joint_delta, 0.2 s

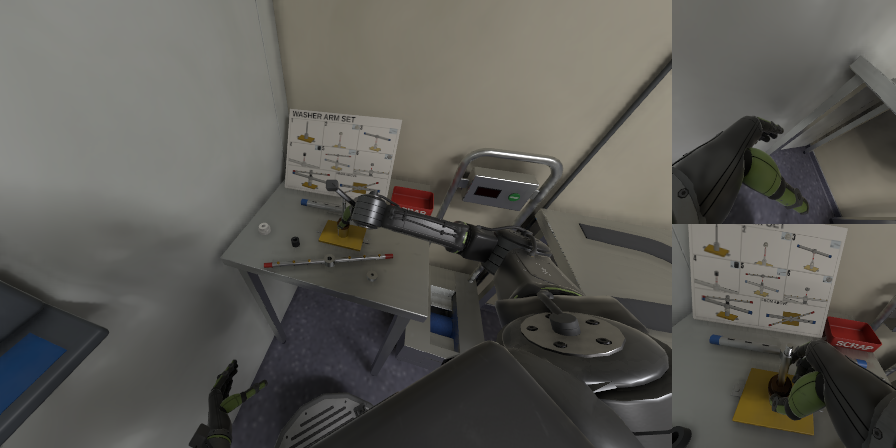R joints 43 52 -53 113 22 -81 112, 539 -264 922, 37 30 -88, 62 -79 -1, 28, tips 15 23 125, 15 88 125, 6 44 74, -10 40 66, -22 39 60. L joints -32 12 -12 96 6 -1 83, 321 131 686, 51 -76 -41, -75 -62 23, 96, tips 15 12 123, 21 -106 124, 4 -106 125, -13 -107 122, -28 -104 102. Torso joints 444. Base. Head -24 45. Camera 94 -35 1415, 64 -29 -71, -41 -91 0

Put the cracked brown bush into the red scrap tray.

R500500500500500500500496t500502500i500495500m500500500r499500500l500500500 B500500500 E500500
